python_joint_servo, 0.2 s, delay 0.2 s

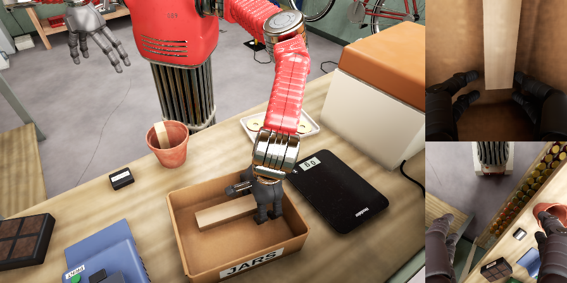R joints 108 11 -77 90 105 -106 -8, 449 24 1141, 0 0 -100, 0 100 0, 126, tips 18 -74 147, 18 74 147, -18 74 147, -18 -74 147. L joints 98 49 -113 46 -69 86 -144, 581 527 905, -12 -10 -99, -73 -66 16, 55, tips 18 35 147, 18 -35 147, -18 -35 146, -18 35 146. Torso joints 421. Camera 931 589 1486, -62 -31 -72, -39 92 -5
right.servo_j([1.887, 0.196, -1.341, 1.569, 1.827, -1.842, -0.134])
right.gripper.move(0.126)
right.move_thumb(0.018, -0.074, 0.147)
right.move_index(0.018, 0.074, 0.147)
right.move_middle(-0.018, 0.074, 0.147)
right.move_ring(-0.018, -0.074, 0.147)
left.servo_j([1.718, 0.858, -1.970, 0.804, -1.203, 1.495, -2.514])
left.gripper.move(0.055)
left.move_thumb(0.018, 0.035, 0.147)
left.move_index(0.018, -0.035, 0.147)
left.move_middle(-0.018, -0.035, 0.146)
left.move_ring(-0.018, 0.035, 0.146)
torso.move(0.421)

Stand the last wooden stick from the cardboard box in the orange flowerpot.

left.servo_j([1.719, 0.859, -1.969, 0.805, -1.203, 1.494, -2.513])
left.gripper.move(0.036)
left.move_thumb(0.018, 0.024, 0.147)
left.move_index(0.018, -0.025, 0.147)
left.move_middle(-0.018, -0.025, 0.146)
left.move_ring(-0.018, 0.025, 0.146)
